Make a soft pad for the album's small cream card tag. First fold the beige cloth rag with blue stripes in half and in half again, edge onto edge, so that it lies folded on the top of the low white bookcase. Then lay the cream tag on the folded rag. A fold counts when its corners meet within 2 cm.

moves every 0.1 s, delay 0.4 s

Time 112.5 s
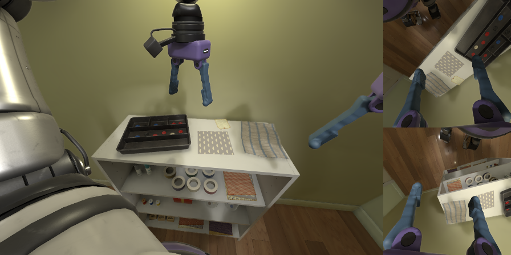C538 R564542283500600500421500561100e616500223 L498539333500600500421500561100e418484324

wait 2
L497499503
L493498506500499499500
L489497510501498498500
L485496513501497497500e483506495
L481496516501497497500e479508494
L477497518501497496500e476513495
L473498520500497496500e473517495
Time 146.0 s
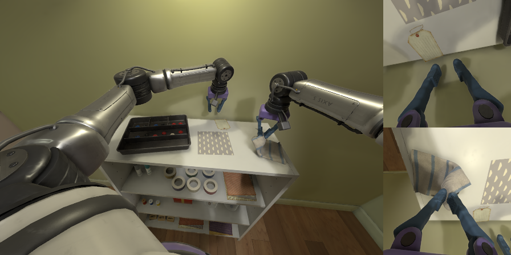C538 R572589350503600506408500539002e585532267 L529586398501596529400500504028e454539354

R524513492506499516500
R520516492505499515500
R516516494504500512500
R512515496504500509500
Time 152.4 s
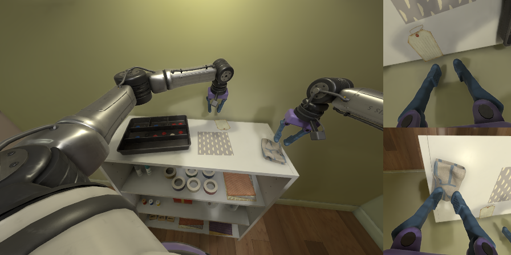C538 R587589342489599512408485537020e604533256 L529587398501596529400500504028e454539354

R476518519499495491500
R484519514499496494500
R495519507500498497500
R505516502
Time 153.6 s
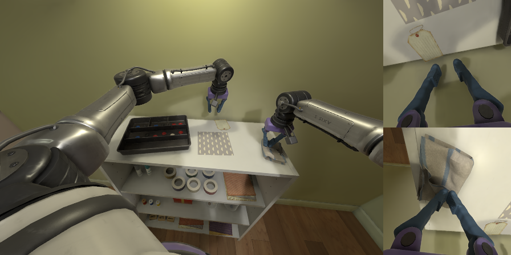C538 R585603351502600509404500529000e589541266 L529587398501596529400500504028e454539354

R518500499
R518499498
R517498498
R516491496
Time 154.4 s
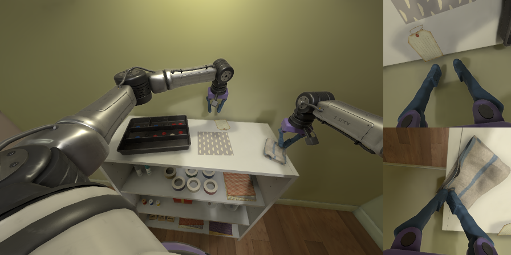C538 R601600349502600509404499529000e592541264 L529587398501596529400500504028e454539354

R503480488500501512500
R501489494500500508500
R500496498
hold
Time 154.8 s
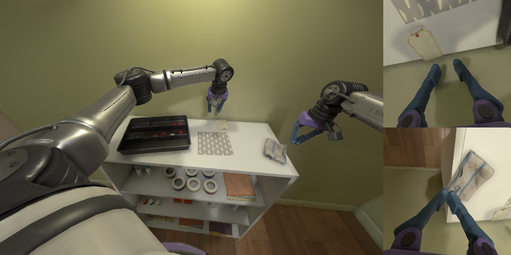C538 R604589343483598511407480531000e602537258 L529587398501596529400500504028e454539354

hold
hold
R495503502500499496510
R490505505499497491509
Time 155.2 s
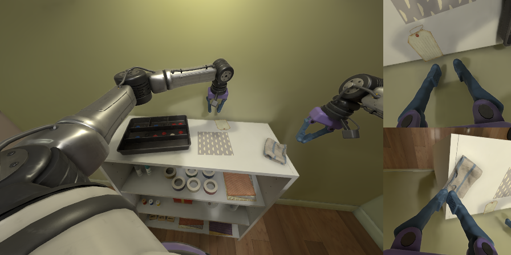C538 R604587342478597511408476531000e604536256 L529587398501596529400500504028e454539354

R485506507499495487500
R484508508499494485500
R483508508499494485500
R483508508499494485500
R483508508499494485500e480494511
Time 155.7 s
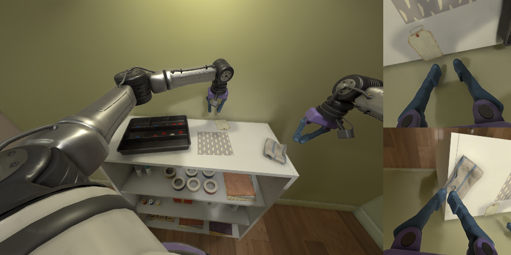C538 R601589343487599510405485528008e601535259 L529587398501596529400500504028e454539354

R483508508499494485500
R485511507499495487500
R489515506499496490500
R495517503500498495500
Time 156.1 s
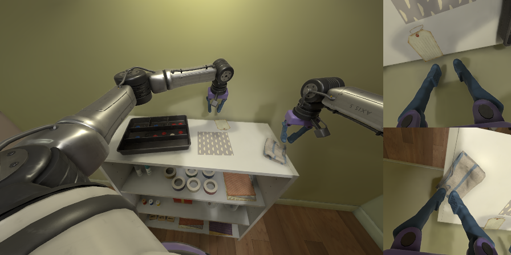C538 R593593347512599507402510518008e593533264 L529587398501596529400500504028e454539354

R498517501
R500515499500500500500
R500512500500500500510
R502505500500500501500
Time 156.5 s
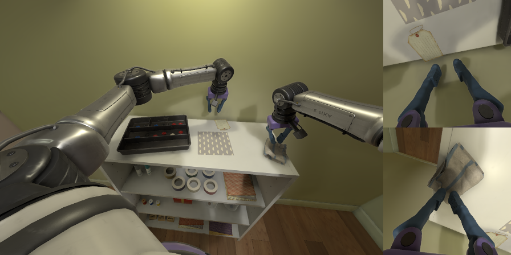C538 R588599350526596507404525512008e586535267 L529586398501596529400500504028e454539354

R503501499500500501518
R504500499500500499500
R503502500499500497509
R504502500499500500500
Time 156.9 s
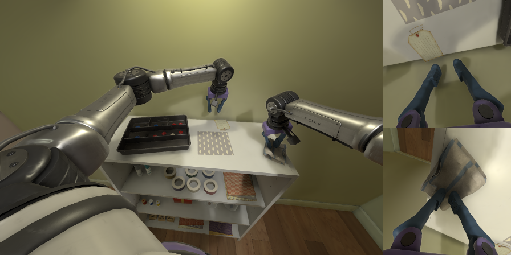C538 R588603350526596507404525512007e586537268 L529586398501596529400500504028e454539354

R503504499501499506508
R505505499502500511500
R504506499501500514506
R504505499501500513500
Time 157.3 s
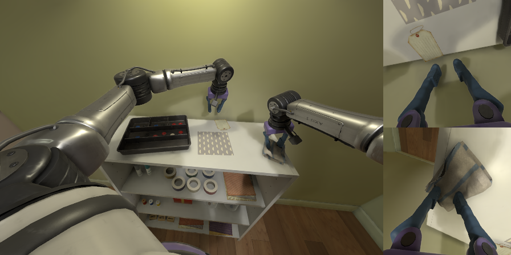C538 R590602350528596507404527512033e586537268 L529586398501596529400500504028e454539354

R504505500501500510507
R504504499500500507500
R503504499500500506506
R504504500501500506500
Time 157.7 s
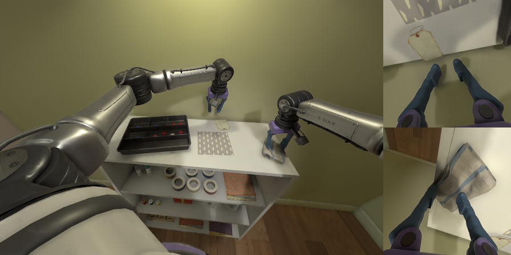C538 R591603349509599510401508512046e592539265 L529586398501596529400500504028e454539354

R503504500501500507508
R504504499500500505500
R504504499500500504509
R505503499
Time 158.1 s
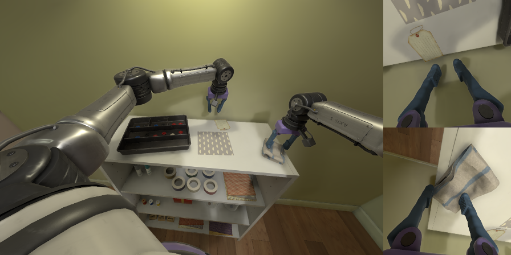C538 R593604349498599511401497512058e594541263 L529586398501596529400500504028e454539354

R505502499500500499505
R506501500500500496500
R505501500499500495500
R503501500
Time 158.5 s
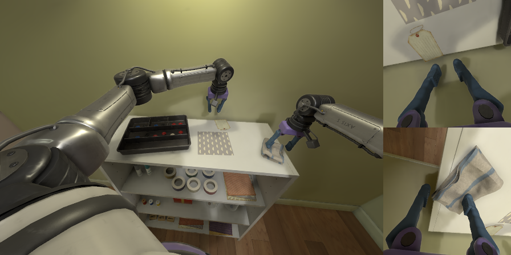C538 R594605349492599511401490512075e595543263 L529586398501596529400500504028e454539354

hold
hold
hold
R497501500500500497500
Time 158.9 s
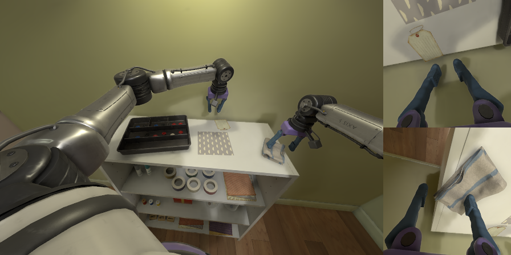C538 R596604349496599511401495512080e595542263 L529586398501596529400500504028e454539354

R492501501500500495500
R490501501499500494500
R490499501499500495500
R493492501
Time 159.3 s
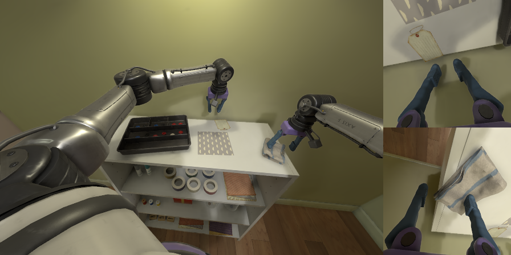C538 R595604349498599511401497512079e595542263 L529586398501596529400500504028e454539354

R498484500500500498500
R501476499500500499500
R503473497500502502506
R507476491500506506500
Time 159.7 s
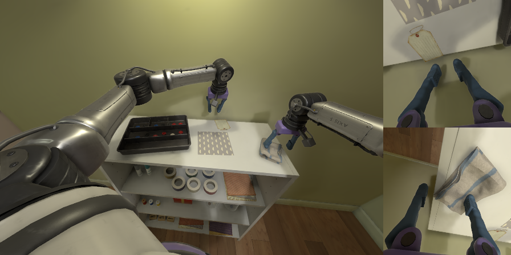C538 R592602349503599510401502513079e593540264 L529586398501596529400500504028e454539354

R513481485499509509512e521497487
R515484483499511510500e523500484
R515486482499511511505e523498482
R515486482499511511500
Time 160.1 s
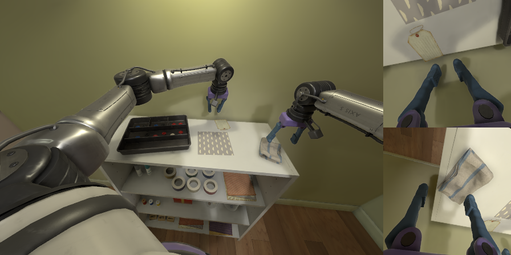C538 R594592347501599510401499517085e597534261 L529586398501596529400500504028e454539354

R515486483499511511504
R512489486499509509500
R509492489499507507500
R505495494500504504500
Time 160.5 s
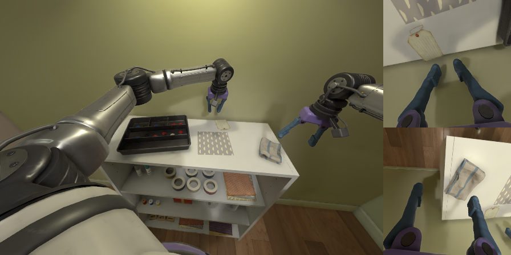C538 R601584338485598510408482535099e607533254 L529586398501596529400500504028e454539354

R502498498500502502500
hold
hold
hold
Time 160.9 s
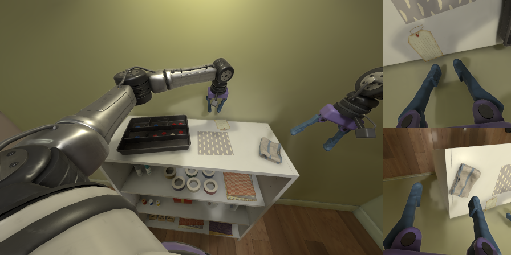C538 R604581334477597512414474543100e612533248 L529586398501596529400500504028e454539354

R503496489500500499500 L505507501500498500500
R506492477499500498500 L512515502500496500500
R510488469499500497500 L518522502501495500500
R511485464498500497500 L520526503501494500500
R511484461498500497500 L517524503500494500500
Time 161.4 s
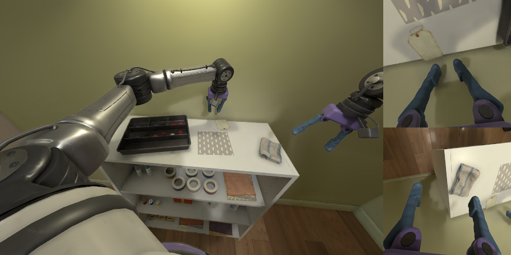C538 R605580332477597512414474544100e614533246 L530588398500596529400500503028e455539354

R511485461498499497500 L512519502500496499500
R510487466498499498500 L507515501
R507489474498500499500 L503512501
R504494486 L500510501500499500500
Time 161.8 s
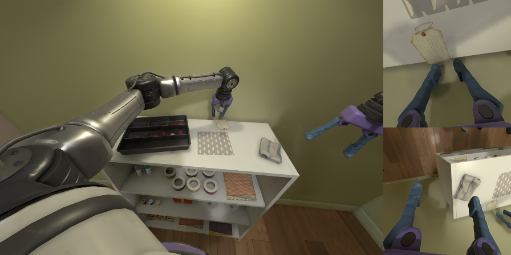C538 R608575319481598510413479545100e623529232 L537597399498596529400499495028e465544352

L500509500
L500506500
L500506500
hold
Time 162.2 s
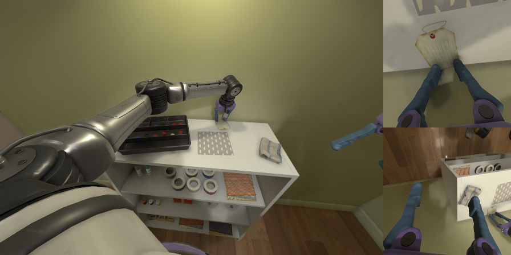C538 R612570306484598508412482545100e627527222 L540603400498596529400500492028e468547352

hold
L500506500
hold
R501501502
hold
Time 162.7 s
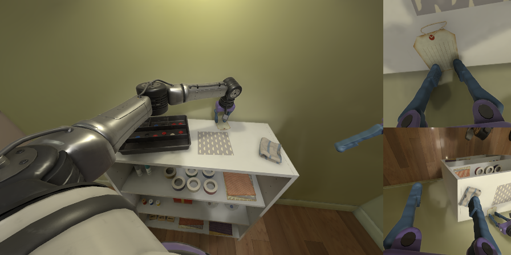C538 R612569306484598508412482545100e627527222 L540604400498596529400500491028e468547352

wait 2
L511506498500505500500
L522506497500509500500e519500496
L531506497500511501500e528498492
Re500498499 L534506495500512501500
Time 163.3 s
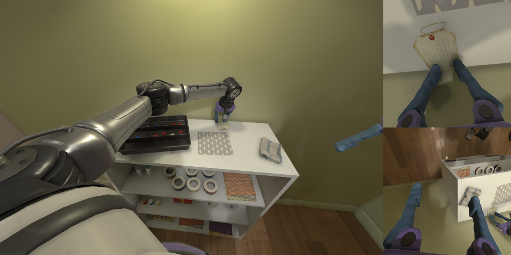C538 R612570306484598508412482545100e627527223 L540604400498596529400500491028e468547352

L533507490499511500500
L529506484499509500500
L521506475500505500500
L513506469
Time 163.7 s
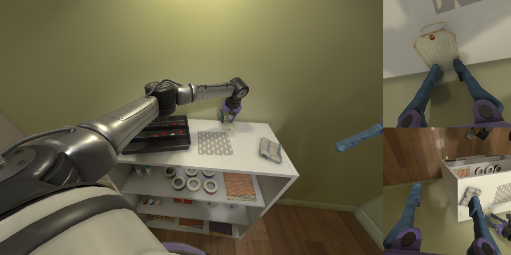C538 R612570306484598508412482545100e627527223 L552604398502596530400500507028e478546349

R500500501 L504506465
L499506464
L496506464
L495506464
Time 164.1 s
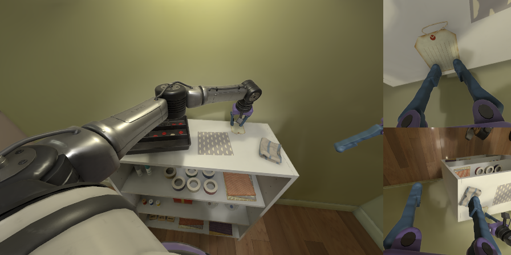C538 R613570306484598508412482545100e627527223 L561604386505595529401500515028e483547347

L495506465e492501503
L495506464e495500502
L496506464e497502501
L495506464e497502501
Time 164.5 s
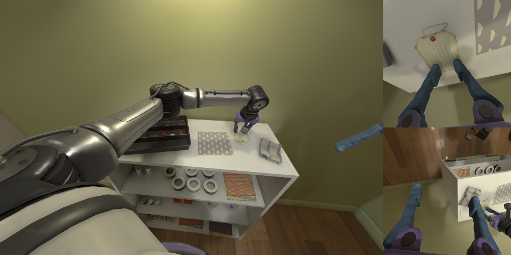C538 R612570306484598508412482545100e627527223 L560604373505595530401500515028e478548349

L495506464
L495506465
L495506464
L495506464
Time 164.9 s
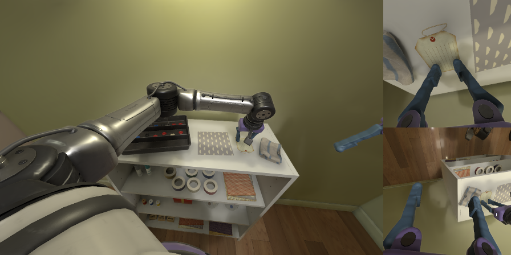C538 R612569306484598508412482545100e627526223 L558604357505595530401500515028e476547350

L495506464
L495506465
L496506469
L496506474e507501497
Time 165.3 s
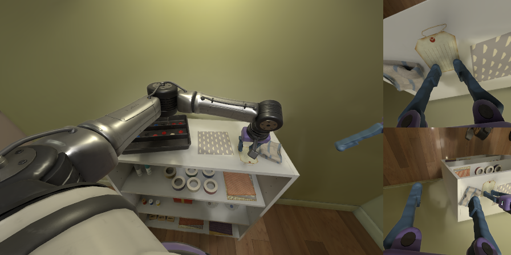C538 R612569306484598508412482545100e627526223 L557603342505595530401500515028e477547349

L497506484
L499506493
hold
hold
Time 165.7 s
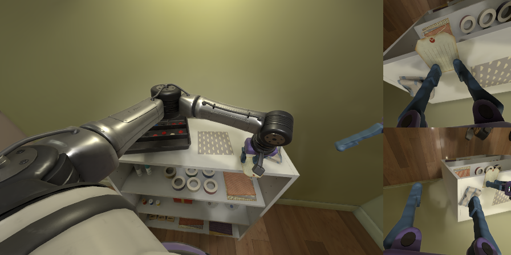C538 R612569306484598508412482545100e627526223 L555604328505595529401501515028e480548348

hold
L499505502
L499505504
L500505505
L500504504500500500504
L499498500499500500500
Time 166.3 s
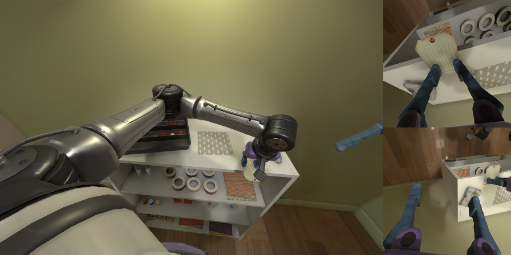C538 R612569306484598508412482545100e627526223 L555604327505596529401500515028e481548348

L499492496497500501528
L500492486491499501500
L500497476486498502531
L499500473485498502500
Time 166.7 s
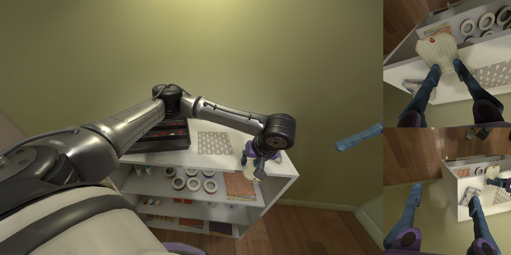C538 R612569306484598508412482545100e627526223 L555604328505596529401500515028e480548348

L499502475485498502513
L500506483489498501500
L500510491495499500500
L499512496498500500500
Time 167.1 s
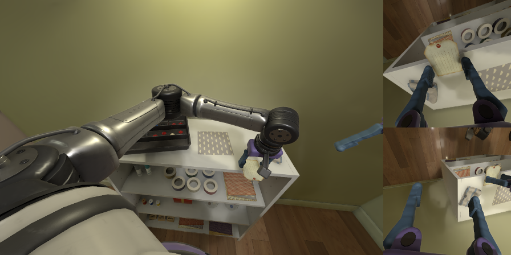C538 R612569306484598508412482545100e627526222 L554602321502599513401500513078e481550347

L500513499
L500508501
hold
L500500500
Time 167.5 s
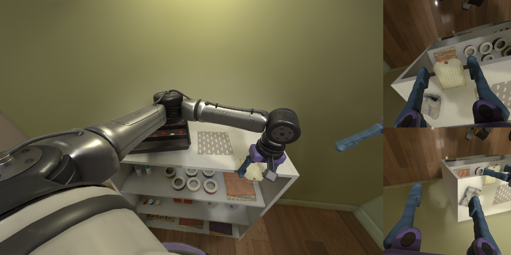C538 R612569306484598508412482545100e627526222 L554605314500600500401500511083e481554346

hold
L500500500500500500481
hold
hold
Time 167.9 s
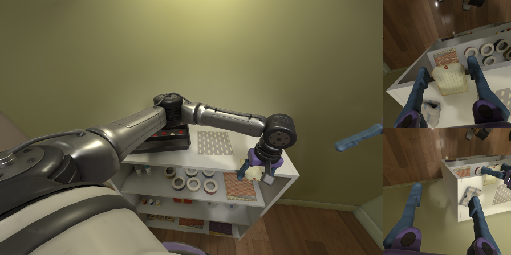C538 R612569306484598508412482545100e627526222 L554607314500600500401500511083e481555346

hold
hold
hold
L500491500
L501481501
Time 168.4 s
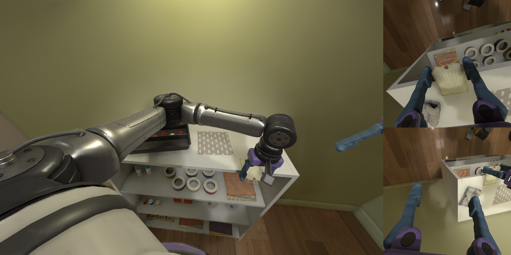C538 R612569306484598508412482545100e627526222 L554607314500600500401500511066e481555346

L507475506499503500500e506482500
L514474513499506501500e510481498
L523483522498510501500
L530495528497513501500
L533499532497514501500
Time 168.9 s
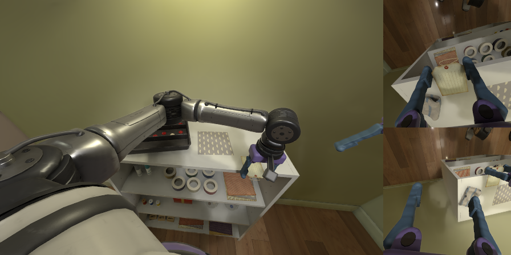C538 R612569306484598508412482545100e627526222 L556599316500600499401500514066e482551347

L533499532497514501500
L530501529497513500500
L526503525498511500500
L518508517500508500500
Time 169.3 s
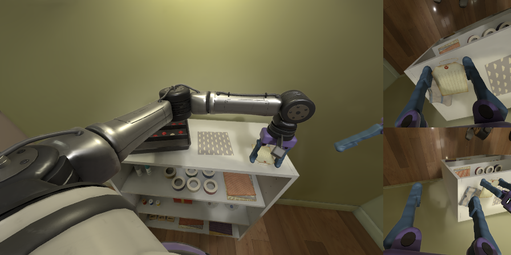C538 R612570306484598508412482545100e627526222 L570596328497600495406499533066e490548342

L510512508500504499500
L503514503
L501513501
L500509501501500500500
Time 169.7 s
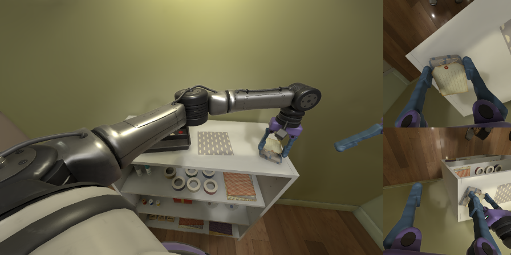C538 R612570306484598508412482545100e627526222 L579598338495600492411500546066e502547334

hold
hold
L500500500
L500500500500500500508
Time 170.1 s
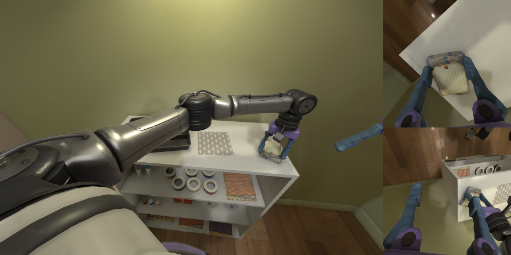C538 R612570306484598508412482545100e627526222 L580602338496600492412500547066e502549334

hold
hold
hold
L500499500
L500491500
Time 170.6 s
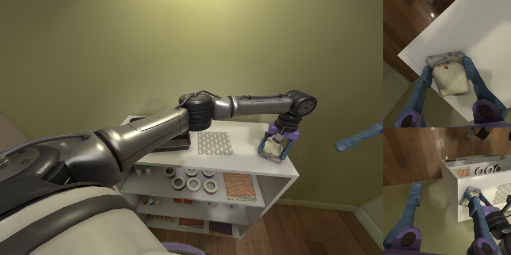C538 R612570306484598508412482545100e627526222 L580602338496600492412500547066e502549334

L500483500
L499477498e500486502
L497474495500500500508e496483504
L493471489e491485507
